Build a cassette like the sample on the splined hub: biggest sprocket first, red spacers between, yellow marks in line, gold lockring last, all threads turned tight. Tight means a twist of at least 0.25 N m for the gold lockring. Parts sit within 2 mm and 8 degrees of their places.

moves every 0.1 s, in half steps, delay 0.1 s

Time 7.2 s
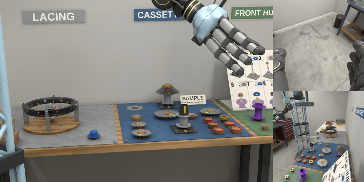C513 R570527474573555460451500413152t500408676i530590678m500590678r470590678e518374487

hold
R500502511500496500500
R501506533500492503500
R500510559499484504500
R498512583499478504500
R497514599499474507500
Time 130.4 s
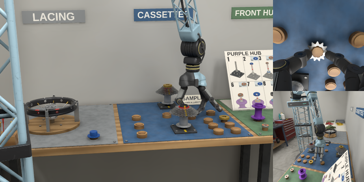C513 R556609620500600500599500513031t500472676i530619662m500526678r470614666e521438577

Ri500492506r500496503
Ri500492506
Ri500492505r500497502
hold
R500494498i500497502
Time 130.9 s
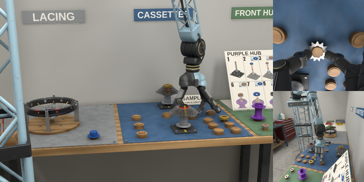C513 R556609620500600500599500513031t500472675i530607670m500526678r470609670e521438577

R500484498i500496502r500499500
R497464493500494500500
R493446484500482500500i500497501r500497501
R488438467500462500500i500497502r500494503
R481442448500440500500i500496502r500493504
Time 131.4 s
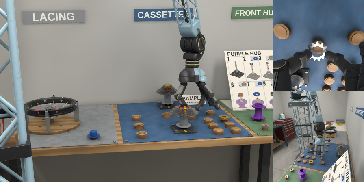C513 R556602618500600500598500518031t500472675i530602673m500526678r470606671e521431576

R475446436500428502500r500493504
R474448432498424502500
R472450432498424502500
R472454432498424502500i500498501r500498501
R474462434500426502500
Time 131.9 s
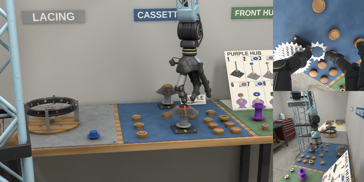C513 R549587601501600500564499577031t500472675i530598675m500526678r470598675e528408565

R477476437500428502500
R479490441500434500500
R481498452498444500500
R486506465498460500500
R492514478498478502500
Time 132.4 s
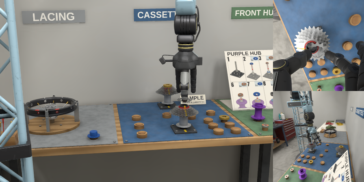C513 R543583586501600500511499599031t500472675i530597676m500526678r470597676e530402560

R496516489500490502500
hold
hold
hold
R500506500499500496500
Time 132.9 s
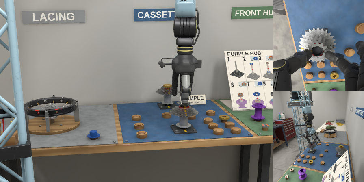C513 R542585584500600500504500600031t500472675i530596676m500526678r470597676e532404559

R502510500499500494500
R500510500501500494500
R500508500
R500506498
R500506500
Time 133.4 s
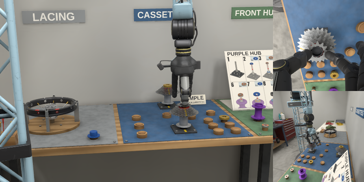C513 R543587584503600501504499600030t500472675i530596676m500526678r470597676e527405564

R500506500
R500508498
R500508498500500500500
hold
hold
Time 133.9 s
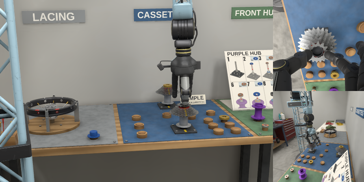C513 R543587584503600500504500600028t500473675i530596676m500525677r470597676e527405564

R500506500
R500504498
R500504498500498500500
R501504496
hold
hold
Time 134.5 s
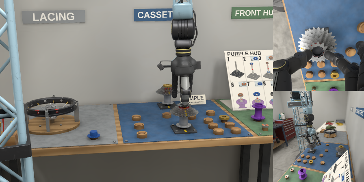C513 R543587584503600500503500600028t500473675i530596676m500525677r470597676e527405564

hold
hold
R500502498
hold
R500502500
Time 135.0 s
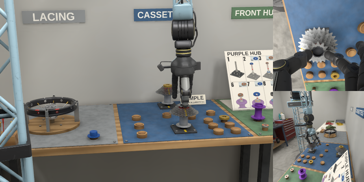C513 R543588584503600500503500600028t500473675i530596676m500524677r470597676e527405564

hold
hold
hold
R498502498501498496500
R498502498501498494500
R498502500501500494500
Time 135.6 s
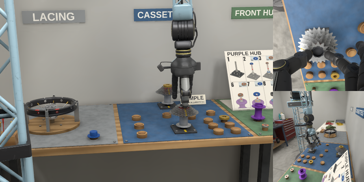C513 R543588584504600500502500600028t500473675i530596676m500524677r470597676e526406566

R500502500
hold
hold
hold
Rt500507499i500501499m500487496r500501499
Rt500488507i500509495m500506504r500508495
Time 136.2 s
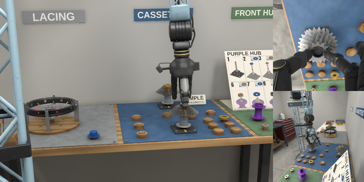C513 R543588584507600501502499600028t500473675i530596676m500524677r470597676e522406569

Rt500462508i500516491m500530506r500516491
Rt500445504i500516490m500554504r500520488
Rt500443498i500516489m500552500r500517488
Rt500461493i500514489m500535495r500510492
Ri500511491m500521495r500508493
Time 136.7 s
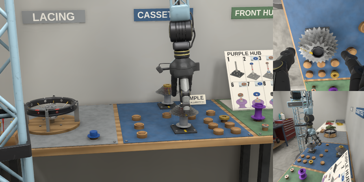C513 R543589584507600501502499600138t500417680i530618662m500578682r470619661e522406569

Rt500491496
Rt500496498m500507498
R500498500t500501499m500497499
R500494500t500505499m500492499
R500488498t500509500m500489500
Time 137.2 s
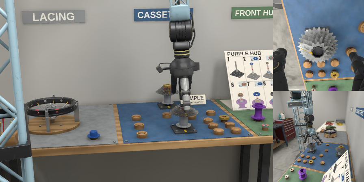C513 R543588584507600501502499600150t500411677i530624657m500585678r470624657e522405569

R500484498t500510499m500490499
R502478500500498500500t500510500m500490500
R506472503500494500500t500508500m500490500
R517476507500488502500t500507500m500489500
R530490514498478502500t500506499m500488500
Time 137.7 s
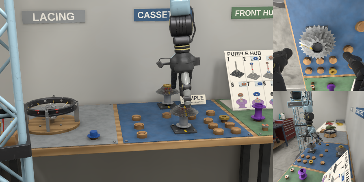C513 R544582585506600501498499600121t500424677i530624657m500569678r470624657e524401565

R541502520498472502500t500507499m500488500
R547508523498466502500t500508499m500489500
R549512523500464502500t500508500m500489500e563532447
R550512524500464502500t500509500m500488500
R551512522500466502500t500509500m500488495
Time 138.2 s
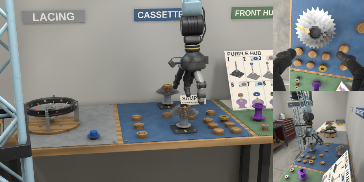C513 R556584590505600500468501595093t500435676i530624657m500552678r470624657e537407554

R549512523500466502500t500510500m500488490
R548512525500464502500t500510500m500489485
R549512523500464502500t500510500m500496493
R549512523500464502500t500509499m500496493
R549512523500466500500t500510494m500497495
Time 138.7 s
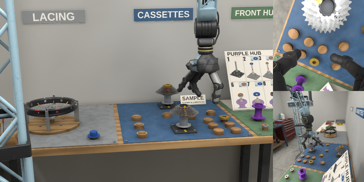C513 R568587596502600500440501580066t500448676i530624657m500537665r470624657e549418542

R549512523500466500500t500511489
R549512523500466502500t500511485
R550512524500464502500t500509490m500499499
R550512524502464500500t500504500i500497502m500495498r500498502
R547514523502466500500t500498501i500501500m500501500r500501500
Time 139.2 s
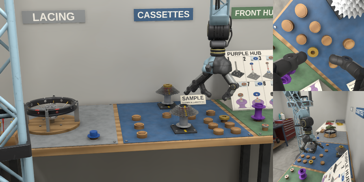C513 R580590602501600500419501559047t500463661i530624657m500533660r470624657e555429536

R545518523500466500500t500500496
R535526517500474500500t500501498i500501500m500499500
R522538510500484500500t500502500i500494506m500494498r500496503
R509542504t500500498i500499500m500501500r500501499
R502542500i500501499m500503501
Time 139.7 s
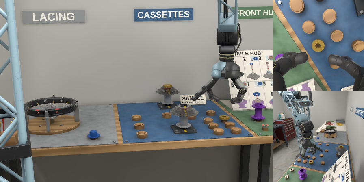C513 R589598606500600499408500539043t500464661i530621660m500530659r470620661e557446534

R500536500t500500497r500503497
R498532500r500504496
R500524502
R498522500r500503497
R500516500
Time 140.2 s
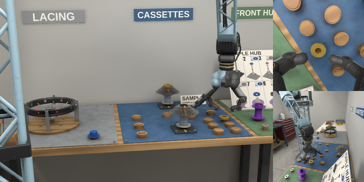C513 R589606606500600500408500539047t500464658i530625657m500534660r470621661e555453536

R502510500
R500506500r500503497
hold
Rr500503497
Rr500503497
Rr500503497
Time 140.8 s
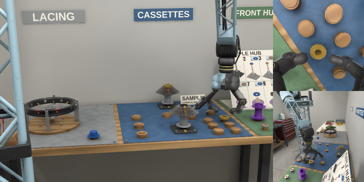C513 R589608606500600500408500539046t500464658i530625657m500534660r470617663e555454536

R500502500r500503497
R500510498
R498516498r500505496
R498520500e499522494
R500516500e501522494
R502512498r500505496e498512498
